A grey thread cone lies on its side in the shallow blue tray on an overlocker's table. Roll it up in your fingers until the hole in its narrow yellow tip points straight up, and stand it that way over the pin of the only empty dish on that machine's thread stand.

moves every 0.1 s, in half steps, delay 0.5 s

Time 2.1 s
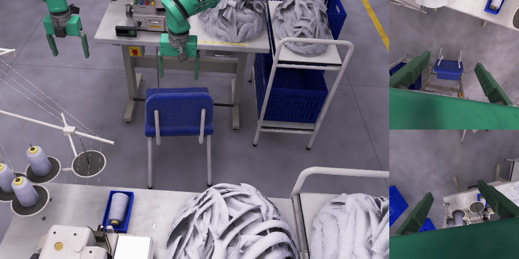C548 R391695511500600500600500494104e420652599 L490689477500600500400500506104e525647563

hold
B500500503
B500500510
B500500520
B500500531
B500500541
B500500550
B500500557
B500500563
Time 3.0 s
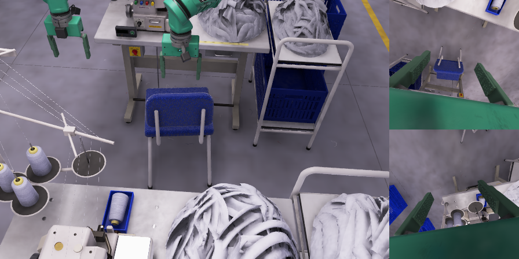C548 R393695509500600500600500496104e420652598 L493689477500600500400500504104e525647563

B500500569
B500500575
B500500578
B500500579
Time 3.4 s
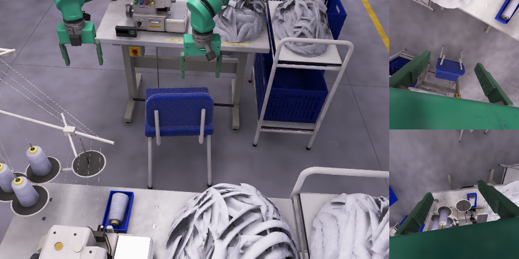C548 R408695498500600500600500510104e423652590 L511688479500600500400500490104e531647568

B500500580
B500500579
B500500576
B500500572
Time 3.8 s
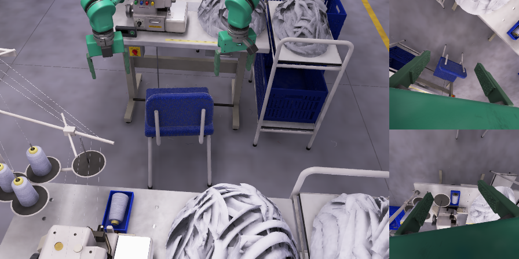C548 R435695484500600500595500531104e429652578 L539688488500600500405500469104e540647579

B500500568
B500500561
B500500555
B500500547
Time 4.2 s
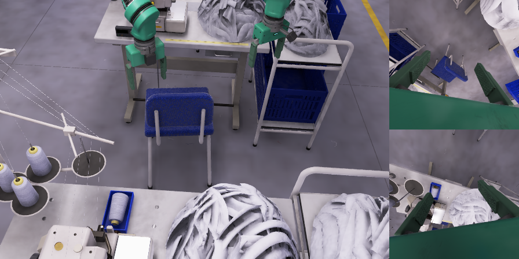C548 R468695476500600500585500553104e440652565 L568688504500600500415500447104e547647593

B500500538
B500500528
B500500518
hold
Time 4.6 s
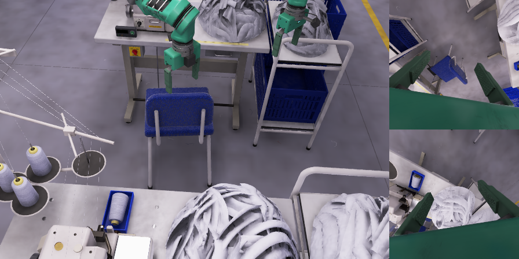C548 R496695475500600500573500568104e451652557 L588688523500600500427500432104e550647606

hold
hold
hold
hold
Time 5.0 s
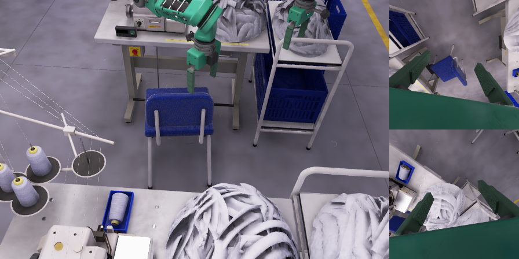C548 R510695477500600500565500576104e458652553 L597689534500600500435500424104e551647613

E493498
E470493
E438486
E409480
E396477
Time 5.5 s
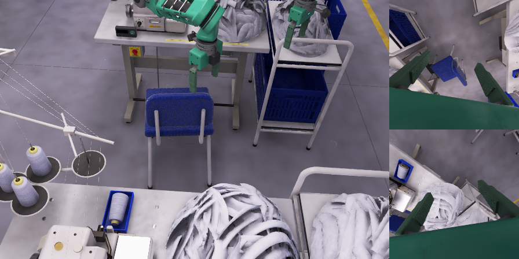C548 R511695477500600500565500576104e459652553 L598689535500600500435500424104e551647614

E403478
E429484
hold
hold
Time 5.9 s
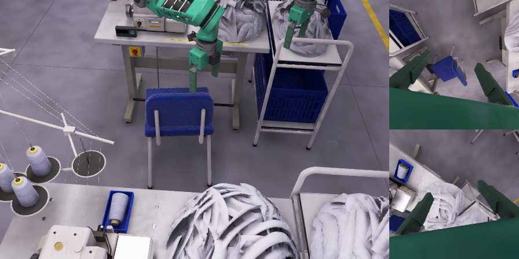C548 R511695477500600500565500576104e459652553 L598689535500600500435500424104e551647614

hold
hold
hold
hold
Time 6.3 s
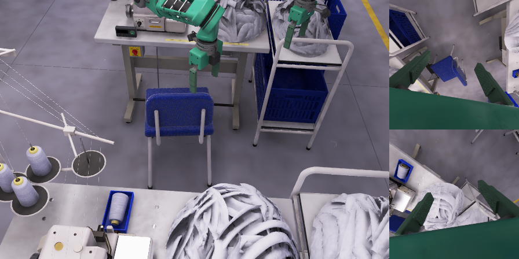C548 R511695477500600500565500576104e459652553 L598689535500600500435500424104e551647614

R500500500500496500500
R500500500500474500500
R500500500500450500500
R500500500500424500500e500496500
R500500500500408500500
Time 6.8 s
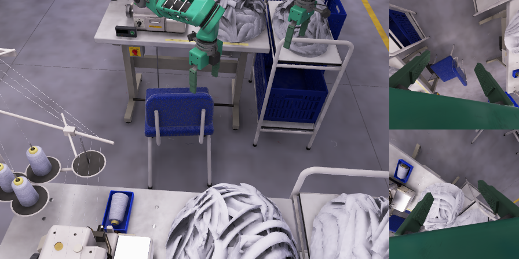C548 R511695477500600500565500576104e459652553 L598689535500600500435500424104e551647614

R500498500500408500500e500504500 Le500498500
R498500498500420500500
R480500482498442504500
R460498464497462508500
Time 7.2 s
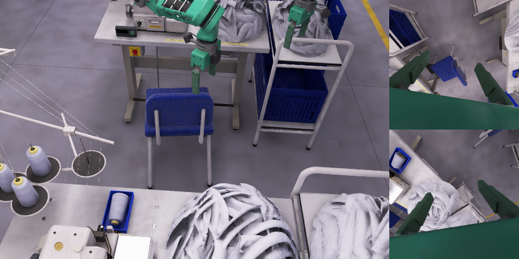C548 R511695477500600500544500590104e459652553 L598689535500600500435500424104e551647614

R444498450495470511500
R437496442495468511500
R435496439493466513500
R435496439493466513500
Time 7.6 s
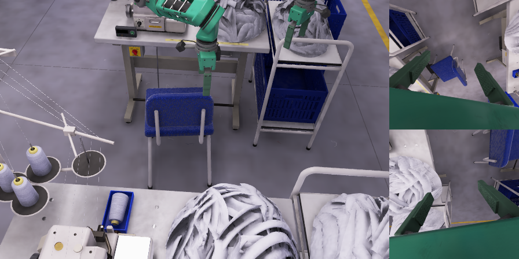C548 R511695477500600500483500599104e459652553 L598689535500600500435500424104e551646614

R435498439491466511500
R435496437491464511500
R437496439491464511500
R437496437489466509500
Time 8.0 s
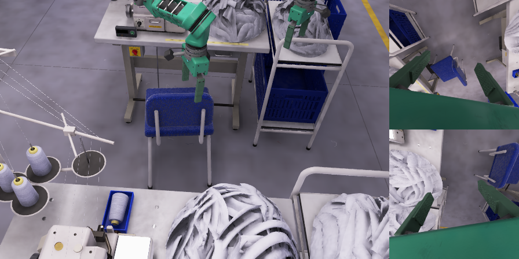C548 R499694466493600496460501592104e459649550 L598689535500600500435500424104e551646614

R439496438489466507500
R437496439487466507500
R443496442489468507500
R448496447489470507500
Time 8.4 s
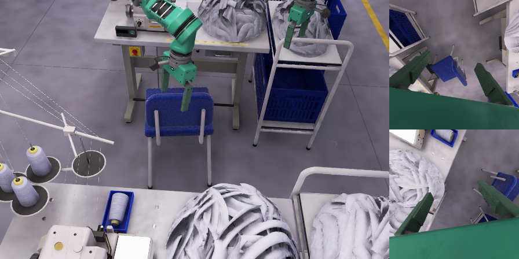C548 R485693453487598488437501578104e457648547 L598689535500600500435500424104e551646614

R459496456490476505500
R471498471492484503500
R484498482496490502500
R493498491
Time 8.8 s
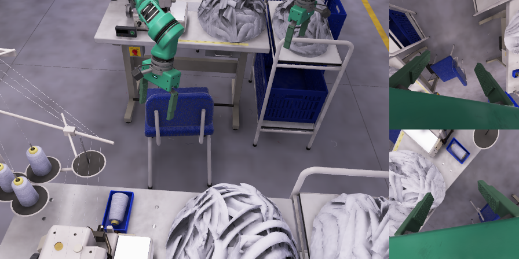C548 R472693440486596477420503560104e455649544 L598688535500600500435500424104e551646614

R498500496498498500500
hold
R500500500
hold
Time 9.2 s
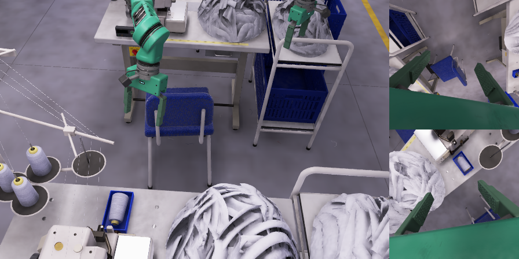C548 R464692432487594469411503546104e453650542 L598689535500600500435500424104e551646614

hold
hold
R500502500 L500502500
R500508500 L500508500
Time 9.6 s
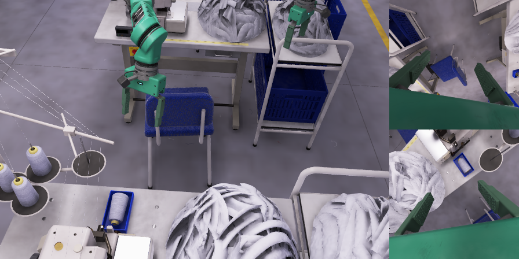C548 R463692431487594468411503545104e453650542 L598689535500600500435500424104e551646614

R500516500e500518500 L500516500e500518500
R500524500e500528500 L500524500e500528500
R498532500e500536500 L500532500e500534500
R500536500e500538500 L500536500e500538500
R500546500e500546500 L500546500e500546500
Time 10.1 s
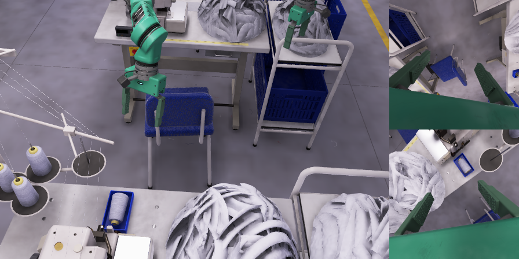C548 R463692431487594468411503545104e453650542 L598689535500600500435500424104e551646614

R500554500e500550500 L500554500e500552500
R500558500e500552502 L500558500e500554502
R500554500e500550502 L500554500e500552502
R500550502e500548500 L500550500e500548500
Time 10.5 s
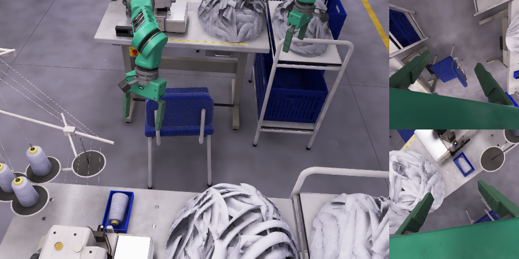C548 R463697431487594468411503545104e453655542 L598694535500600500435500424104e551651614

R500546500e500546500 L500544500e500546500
R500548500e500546500 L500546500e500546500
R500548500e500546500 L500548500e500546500
R500542500e500546500 L500544500e500544500
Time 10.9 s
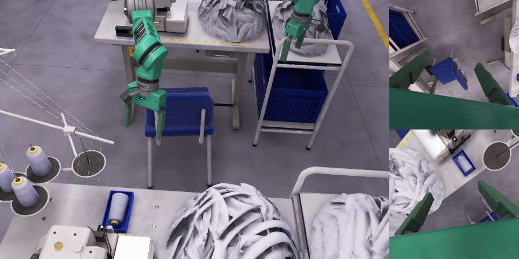C548 R463708431487594468411503545104e453665542 L598705535500600500435500424104e551662614

R500542500e500546500 L500542500e500544500
R500544500e500546500 L500544500e500546500
R500548500e500546500 L500548500e500546500
R500544500e500544500 L500546500e500546500
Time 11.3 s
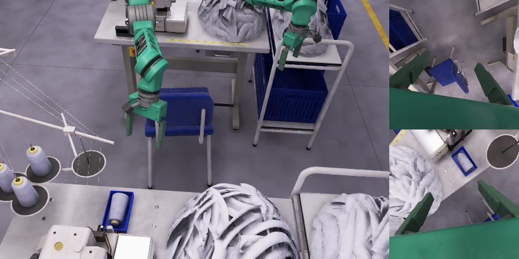C548 R463719431487594468411503545104e453675542 L598715535500600500435500424104e551672614

R500544500e500544500 L500544500e500544500
R500542500e500542500 L500540500e500542500
R500544500e500542500 L500544500e500542500
R500540500e500542500 L500542500e500542500
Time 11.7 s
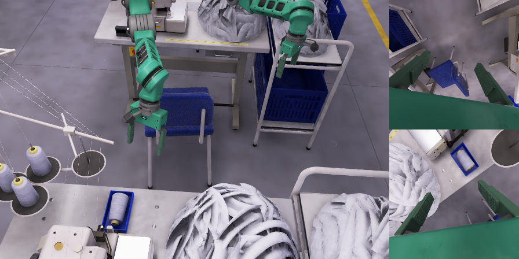C548 R463728431487594468411503545104e453685542 L598725535500600500435500424104e551682614

R500542500e500542500 L500542500e500542500
R500542500e500542500 L500542500e500544500
R500544500e500544500 L500544500e500544500
R500542500e500544500 L500542500e500542500
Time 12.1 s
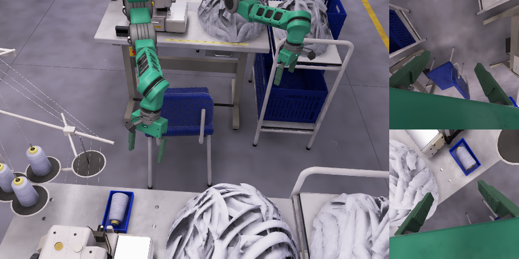C548 R463738431487594468411503545104e453695542 L598734535500600500435500424104e551691614

R500540500e500542500 L500538500e500540500
R500540500e500542500 L500540500e500542500
R500542500e500542500 L500544500e500544500
R500544500e500542500 L500544500e500544500
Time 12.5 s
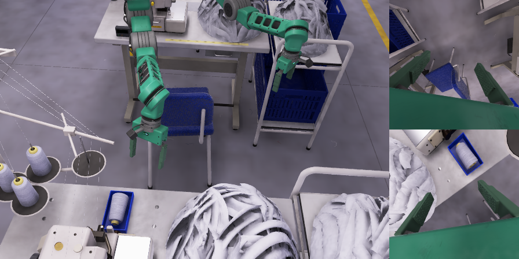C548 R463747431487594468411503545104e453703542 L598743535500600500435500424104e551700614

R500542500e500542500 L500542500e500542500
R500540500e500542500 L500540500e500540500
R500536500e500540498 L500538500e500538500
R500530500e500536498 L500530500e500536500
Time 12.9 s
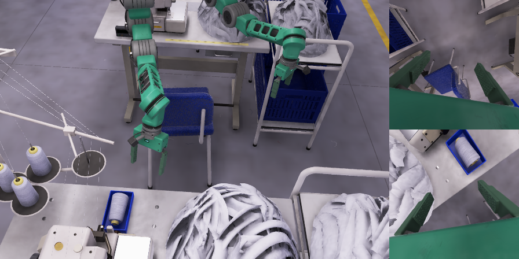C548 R463755431487594468411503545104e453713542 L598752535500600500435500424104e551709614

R500522500e500528498 L500520500e500528500
R500512498e500516498 L500512500e500516500
hold
R500502500
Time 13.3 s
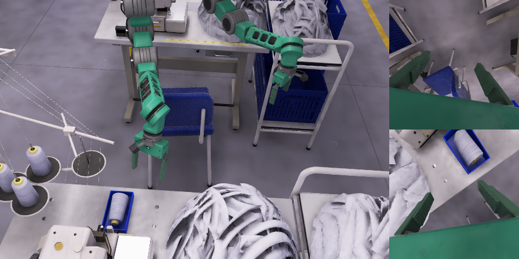C548 R463764431487594468411503545104e453722542 L598761535500600500435500424104e551718614

hold
hold
hold
R493500493504496500493
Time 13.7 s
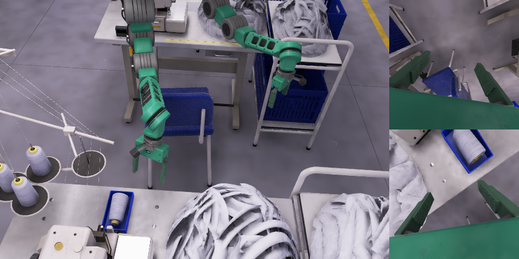C548 R463769431487594468411503545104e453728542 L598766535500600500435500424104e551724614

R487498487508490499477
R478498478514484498500
R469498473518478496460
R464498468520474496500
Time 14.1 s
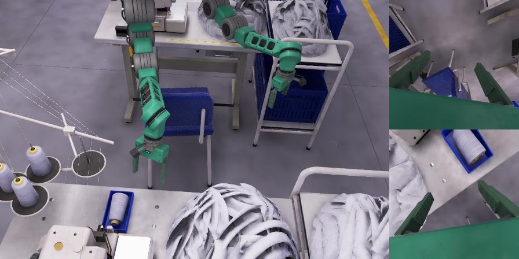C548 R463769431487594468411503545104e453728542 L598766535500600500435500424104e551724614

R458496464520474496468
R453496461522474496500
R447494456522472496500
R444498452520474496500e477452416
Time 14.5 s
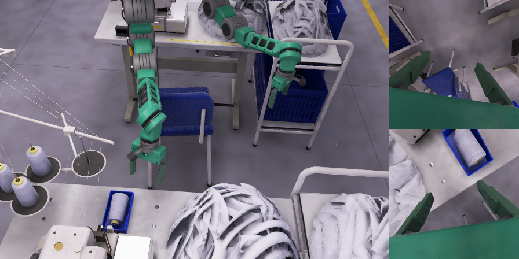C548 R460769428489596473408501539098e453725537 L598766535500600500435500424104e551724614

R442506452518478498500
R447526461512484499500
R455544471504492500500
R468554485
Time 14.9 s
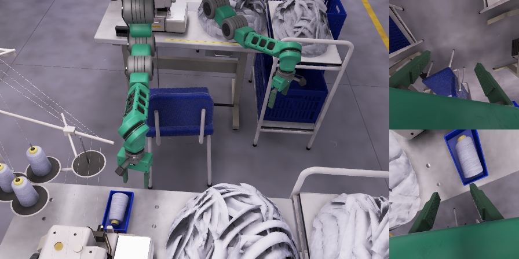C548 R452769421496599487402499521063e450717523 L598766535500600500435500424104e551724614

R481544492
R491528493498500500500
R495516494
R498508498
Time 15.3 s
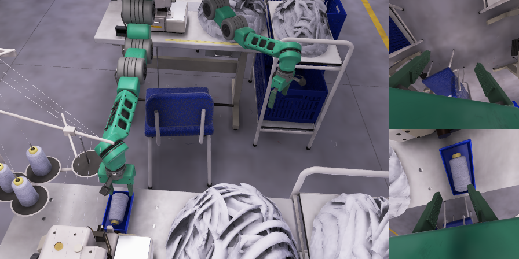C548 R440770411500600500400500504057e444707506 L598766535500600500435500424104e551725614

hold
hold
hold
R502518500500502500500e500516500 Le500498500
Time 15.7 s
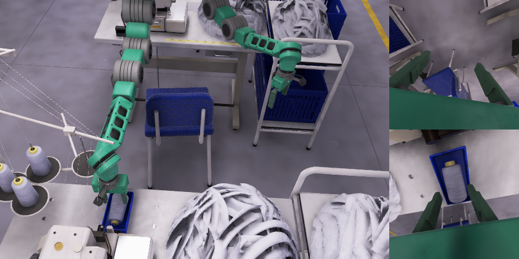C548 R435780409500600501400500503057e442708503 L598766535500600500435500424104e551725614

R502536500500504500500
R502548502500504500500
R500544498
R500540498
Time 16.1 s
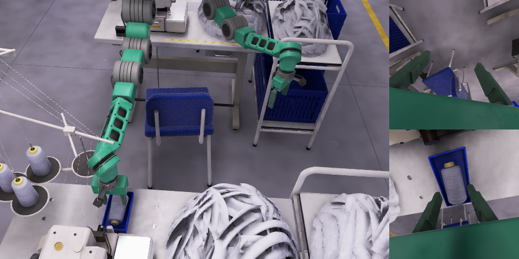C548 R435781409500600500400500503057e442709503 L598766535500600500435500424104e551725614

R500530498
R500526500
R500522500
R500514500
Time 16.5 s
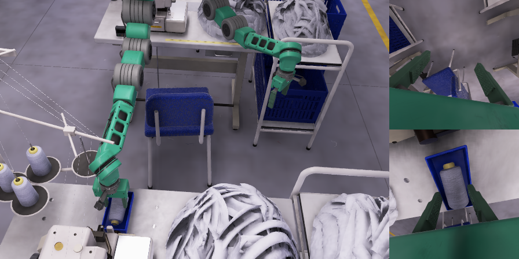C548 R435787409500600500400500505057e442712503 L598766535500600500435500424104e551724614

hold
hold
R500498500500500500482
hold
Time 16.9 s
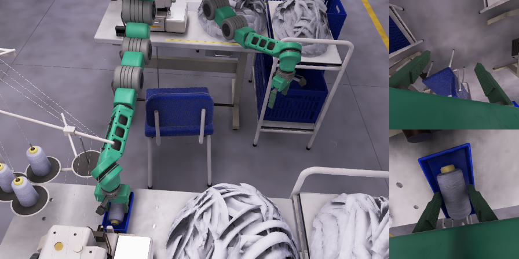C548 R435794409500600500400500505057e442714502 L598766535500600500435500424104e551724614

R500500500
hold
hold
hold
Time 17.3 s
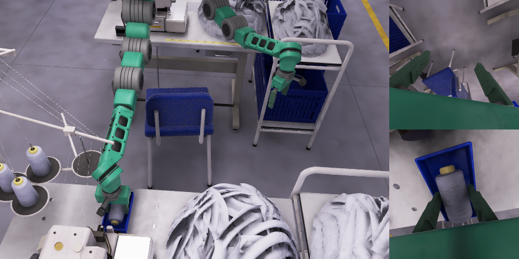C548 R435796409500600500400500505057e442714502 L598766535500600500435500424104e551724614

hold
hold
hold
hold
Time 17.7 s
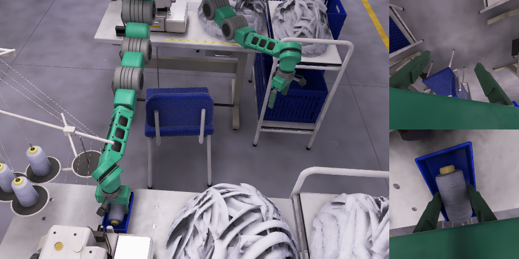C548 R435796409500600500400500505056e442714502 L598766535500600500435500424104e551724614

R500480500
R500458498498502500500
R502436496494502503500
R506426495490504505500
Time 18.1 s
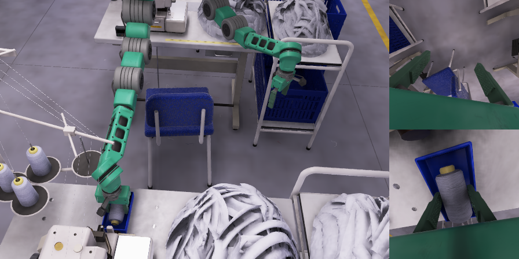C548 R435796409500600500400500505055e442714502 L598766535500600500435500424104e551724614

R509418489483506508500
R511418487473510513500
R509422493469512513500
R508430501467512514500
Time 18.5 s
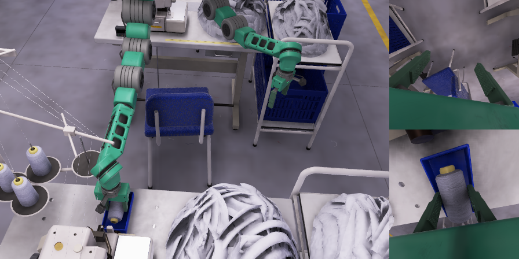C548 R435790409500600499400500506055e442714503 L598766535500600500435500424104e551724614

R503436506468512516500 L500500500
R499442512468510516500
R498442516467512514500
R498444518465512514500
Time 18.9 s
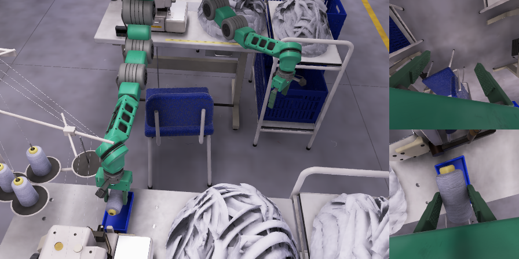C548 R437773407492598483401494512055e445717510 L598766535500600500435500424104e551724614

R498444516466512516500
R498444516468512516500
R498440518467512514500
R496440519467512514500
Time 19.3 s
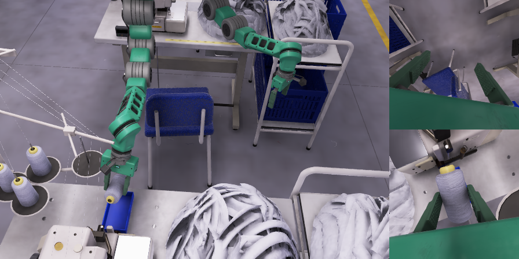C548 R437760409480590461403488522055e448725523 L598766535500600500435500424104e551724614

R490436519468512516500
R484432518468512516500
R480426518466512516500
R478424519466512516500
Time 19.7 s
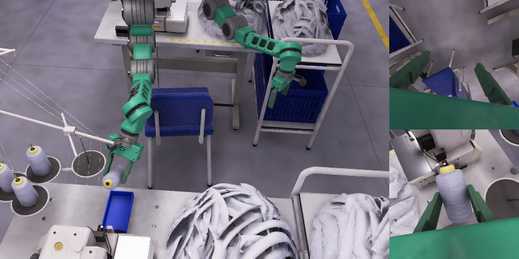C548 R437748413466575443407485534055e450732536 L598766535500600500435500424104e551724614

R478424521466512516500
R480424520467512514500
R480422520465512514500
R478424521466512516500
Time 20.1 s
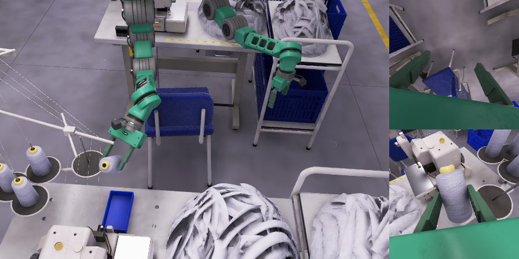C548 R435733417454555430412485546055e451736545 L598766535500600500435500424104e551724614

R476426523466512516500
R471428525468512516500
R448450526471510513500
R428472526475508511500
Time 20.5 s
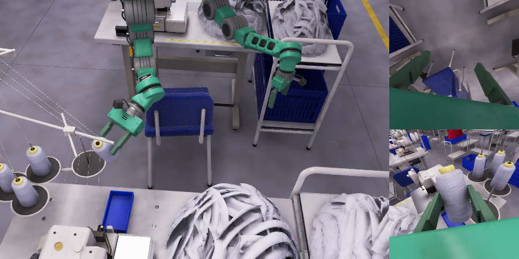C548 R430717421443531424418489557055e451740552 L598766535500600500435500424104e551724614

R428490522483506508500
R443496516489504505500
R467500508492504503500
R482500504
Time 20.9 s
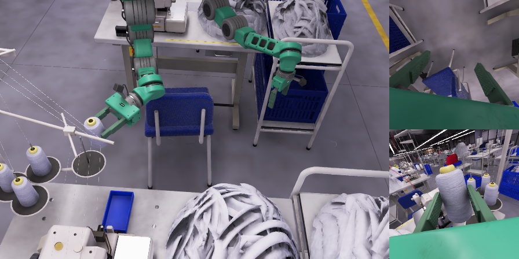C548 R425702426434506425424495565055e450742556 L598766535500600500435500424104e551724614

R492500501
R496500500498500500500
R498500500
hold
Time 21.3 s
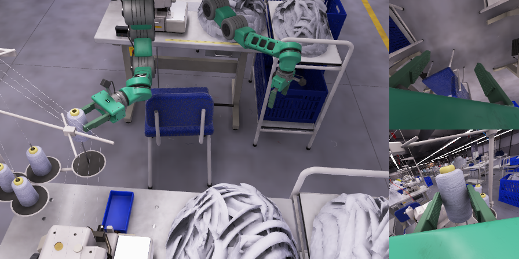C548 R411700431432494427427499568055e448745561 L598766535500600500435500424104e551724614

hold
R498516498502500500500
R496534498504500498500
R496556498
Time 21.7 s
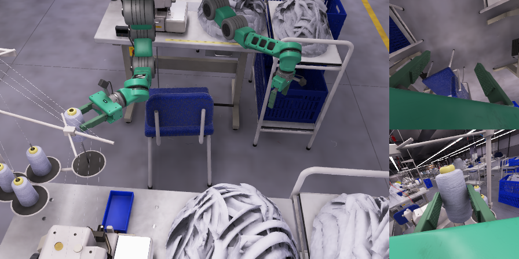C548 R410700431431493428428500569055e448746562 L598766535500600500435500424104e551724614

R498570500
R500580500
R500578500
R500568500
R500558500
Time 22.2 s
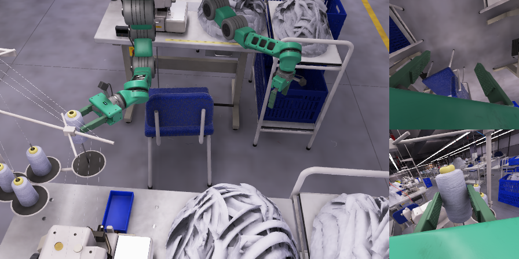C548 R409703431431494428428500569055e448746563 L598766535500600500435500424104e551724614

R500550500
R500546500
R500542500
R500536500
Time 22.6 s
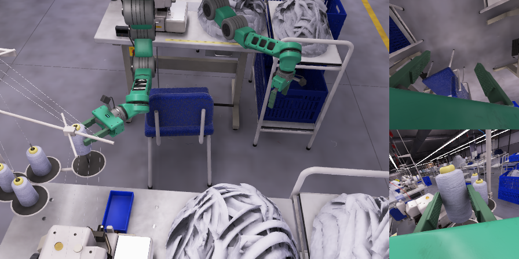C548 R409719431431495428428500569055e447749567 L598766535500600500435500424104e551724614

R500526498
R500520498
R500514500
R500512500
